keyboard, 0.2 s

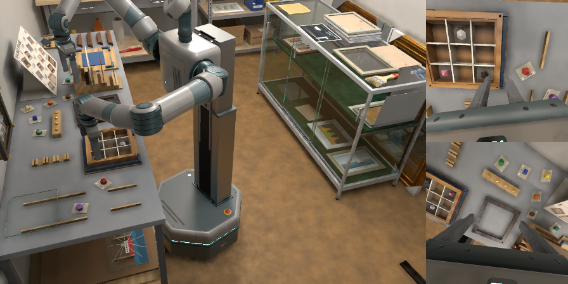R -668 936 1664, 0 100 0, -61 0 79, 128. L -484 1107 1277, -1 100 0, 46 0 -89, 38. Base. Camera 1190, 1 63 78, 100 -2 0

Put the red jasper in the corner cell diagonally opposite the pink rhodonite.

L> d15 f1 s38 q10
